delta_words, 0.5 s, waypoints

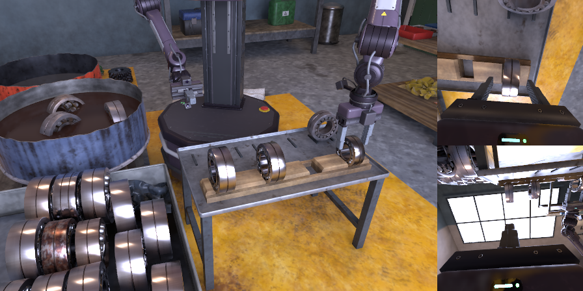R -93 432 997, 28 0 -96, 96 0 28, 0. L 379 481 796, 0 100 0, 96 0 29, 73. Base. Camera 872, -1 52 85, 100 1 0

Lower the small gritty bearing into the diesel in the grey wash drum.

R right 0 tipaway 0 open 1 L left 2 up 52 away 10 cw 5 open 3 B500500500
